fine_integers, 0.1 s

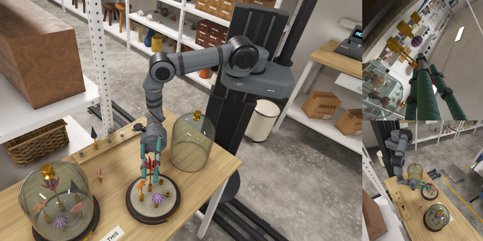R 586 -271 122, 97 25 0, -25 97 0, 35. Base. Camera 1025 -158 759, -76 -8 -65, -20 97 12
58551,-27051,12232,-1963,15624,1968,3468,0,0,0

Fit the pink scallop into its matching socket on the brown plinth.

58541,-27072,12253,-1966,15625,1970,3466,10,9,-1
